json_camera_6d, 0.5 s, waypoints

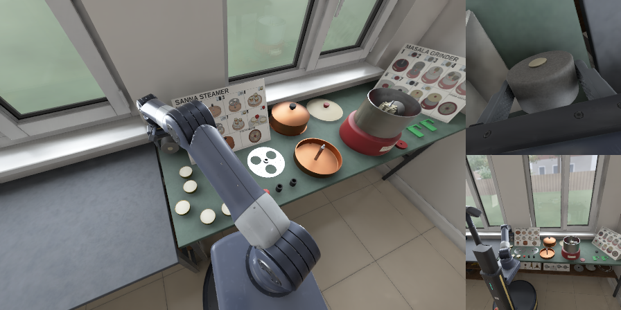R -295 -50 862, 6 60 80, -96 25 -12, 80. Base. Camera 719, 0 -61 -80
{"arm": {"position": [-0.295, -0.050, 0.862], "rotation": [0.272, 0.763, -0.587, -0.960, 0.253, -0.116], "gripper": 0.080}, "base": [0.000, 0.000, 0.000]}

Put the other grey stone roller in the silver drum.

{"arm": {"position": [-0.262, -0.040, 0.682], "rotation": [0.157, 0.791, -0.591, -0.986, 0.161, -0.045], "gripper": 0.067}, "base": [0.000, 0.000, 0.000]}
